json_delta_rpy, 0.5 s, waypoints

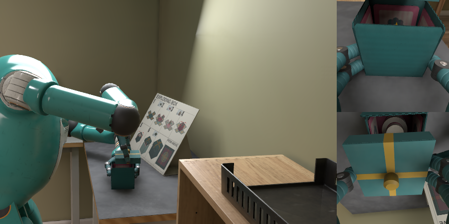R 365 -100 123, 26 -2 -97, 10 99 1, 85, tips 0 -54 146, 12 49 147, -12 49 147. L 360 -52 33, -11 -93 -34, -99 12 0, 80, tips 0 52 146, 12 -44 147, -12 -45 147. Base. Camera 142 -1560 593, 24 95 -20, 97 -24 3

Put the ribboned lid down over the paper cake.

{"right": {"position": {"x": -16.8, "y": 11.3, "z": -16.3}, "rotation": {"roll": 0.0, "pitch": 0.4, "yaw": 0.0}, "grip": 0.56, "thumb": {"thumb_x": 0.0, "thumb_y": 6.9, "thumb_z": 0.3}, "index": {"index_x": 0.0, "index_y": -5.9, "index_z": 0.1}, "middle": {"middle_x": 0.0, "middle_y": -6.0, "middle_z": 0.0}}, "left": {"position": {"x": -0.1, "y": -0.1, "z": -0.2}, "grip": 0.52, "thumb": {"thumb_x": 0.0, "thumb_y": -14.0, "thumb_z": -0.2}, "index": {"index_x": 0.0, "index_y": 12.6, "index_z": -1.1}, "middle": {"middle_x": 0.0, "middle_y": 9.8, "middle_z": -0.9}}}
